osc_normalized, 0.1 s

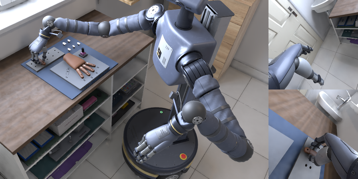R 695 -340 35, 3 3 -100, 82 58 4, 16, tips 15 30 124, 24 61 125, 6 62 125, -10 40 64, -21 39 57. L 351 458 232, 0 0 -100, -100 0 0, 96, tips 15 12 123, 21 -106 124, 4 -106 125, -13 -107 122, -28 -104 102. Base. Camera 622 866 1032, -27 -63 -73, -95 31 8

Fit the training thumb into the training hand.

[0.000, 0.000, 0.031, 0.000, 0.000, 0.000, 0.97, 0.000, 0.000, 0.000, 0.000, 0.000, 0.000, 0.000, 0.000, 0.000, 0.000, 0.000, -0.007, 0.000, 0.000, 0.000, 0.000, 0.000, 0.000, 0.000, 0.000, 0.000, -1.00, 0.000, 0.000, 0.000, 0.000, 0.000, 0.000, 0.000, 0.000, 0.000, 0.000, 0.000, 0.000, 0.000, 0.000, 0.000, 0.000, 0.000, 0.000]
